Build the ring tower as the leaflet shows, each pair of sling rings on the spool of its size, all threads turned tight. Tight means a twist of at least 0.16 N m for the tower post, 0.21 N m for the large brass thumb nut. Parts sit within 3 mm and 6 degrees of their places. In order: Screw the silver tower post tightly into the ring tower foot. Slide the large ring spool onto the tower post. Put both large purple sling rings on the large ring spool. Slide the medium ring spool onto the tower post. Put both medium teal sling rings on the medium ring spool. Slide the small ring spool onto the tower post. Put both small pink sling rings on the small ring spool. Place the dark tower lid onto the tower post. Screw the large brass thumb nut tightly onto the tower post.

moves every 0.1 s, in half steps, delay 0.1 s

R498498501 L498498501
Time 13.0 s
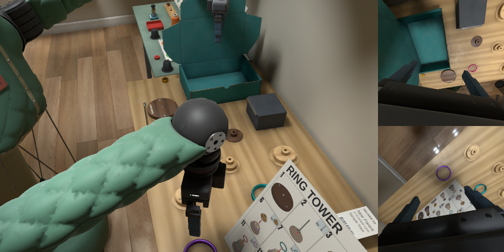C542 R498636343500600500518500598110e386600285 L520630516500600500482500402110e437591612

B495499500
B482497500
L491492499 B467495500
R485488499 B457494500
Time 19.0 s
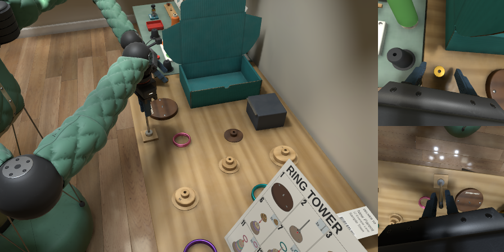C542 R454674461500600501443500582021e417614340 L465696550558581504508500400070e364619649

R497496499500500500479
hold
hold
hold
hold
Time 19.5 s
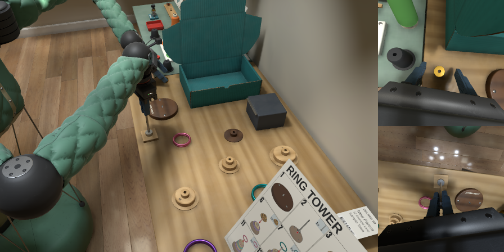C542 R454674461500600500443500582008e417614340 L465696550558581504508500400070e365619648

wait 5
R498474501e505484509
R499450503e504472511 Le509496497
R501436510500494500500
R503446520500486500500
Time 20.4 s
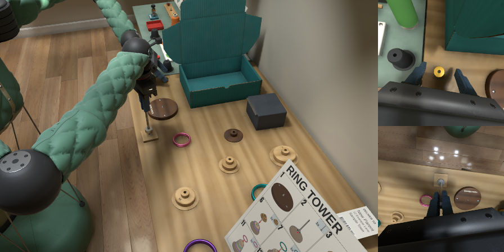C542 R455669462500600500443500582007e417610341 L465696550558581504508500400070e365618648

R511460543499482498500
R513490561500478500500
R519504578500474500500
R522506586500472500500
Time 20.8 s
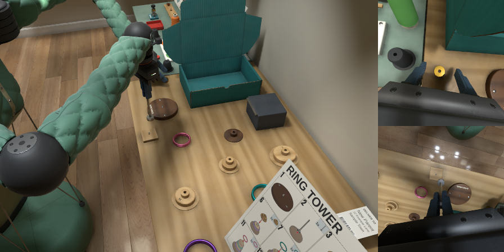C542 R457662471500600500433500574007e421607349 L465696550558581504508500400070e365619648

R523506587500470500500
R521504584501470497500
R517502572501476497500
R515504560502480499500
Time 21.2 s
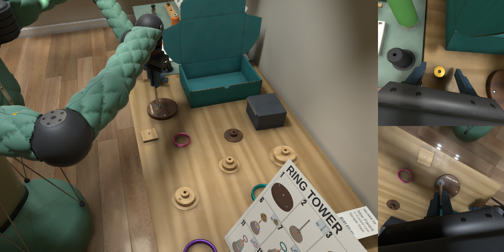C542 R462664489499600500418500558007e427609368 L465697550558581504508500400070e365619648

R510514539502488499500
R504524518
R499516504499498498500
hold
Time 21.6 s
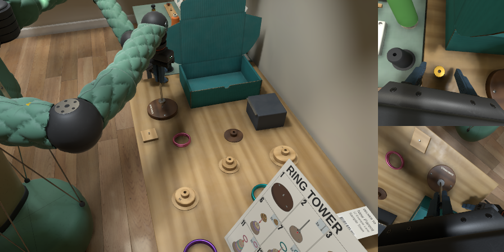C542 R465668499500600500413500549007e429611377 L465696550558581504508500400070e365619648

hold
hold
R497498499
R497500499
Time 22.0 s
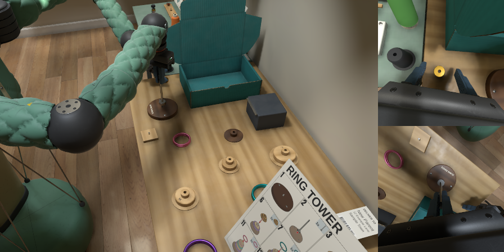C542 R465669499500600500413500549007e429611377 L465696550558581504508500400070e365619648

R495502498
R495502498
R496502499
R496502499
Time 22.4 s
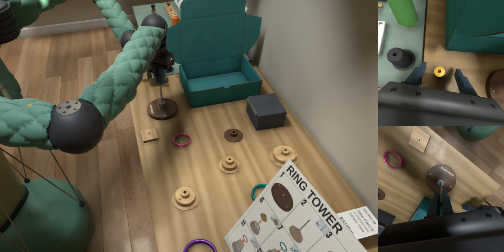C542 R464670499500600500413500549007e429612377 L465696550558581504508500400070e365619648

R497504499
R497504499
R497504499
R497504499
